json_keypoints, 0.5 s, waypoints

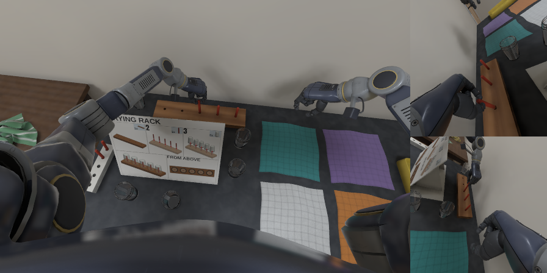R 494 -301 252, 0 -1 -100, 57 82 0, 14, tips 15 26 124, 15 68 126, 6 44 74, -10 40 66, -21 39 59. L 589 83 123, 3 -4 -100, -28 96 -5, 1, tips 15 -36 125, 16 -58 126, 7 -44 68, -10 -41 61, -22 -40 55. Base. Head 6 64. Camera 96 5 800, 43 4 -90, 10 -99 0
{"right": {"points": [493.6, -300.3, 371.8, 484.2, -315.2, 251.9, 503.6, -287.0, 251.7], "thumb": [14.7, 26.4, 124.4], "index": [14.8, 67.7, 125.8], "middle": [6.5, 43.8, 74.1], "ring": [-9.6, 40.0, 65.7], "little": [-21.0, 39.2, 59.3]}, "left": {"points": [585.4, 88.1, 242.5, 586.4, 93.1, 122.2, 592.2, 73.5, 123.1], "thumb": [15.1, -35.7, 124.5], "index": [16.1, -58.1, 125.5], "middle": [6.6, -44.2, 68.1], "ring": [-10.0, -41.0, 60.6], "little": [-21.5, -39.6, 55.2]}, "base": [0.0, 0.0, 0.000], "head": [0.101, 1.120]}

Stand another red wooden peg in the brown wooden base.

{"right": {"points": [493.4, -300.3, 371.9, 484.0, -315.2, 251.9, 503.4, -286.9, 251.8], "thumb": [14.8, 25.9, 124.5], "index": [14.7, 67.5, 125.7], "middle": [6.4, 43.9, 74.3], "ring": [-9.7, 39.9, 65.7], "little": [-21.6, 39.0, 59.4]}, "left": {"points": [585.4, 89.2, 233.3, 586.5, 94.1, 113.0, 592.2, 74.9, 113.9], "thumb": [15.1, -40.6, 122.8], "index": [16.0, -53.2, 123.6], "middle": [6.5, -44.1, 68.7], "ring": [-10.2, -41.3, 61.2], "little": [-21.2, -39.7, 55.2]}, "base": [-0.2, 0.2, 0.000], "head": [0.101, 1.119]}
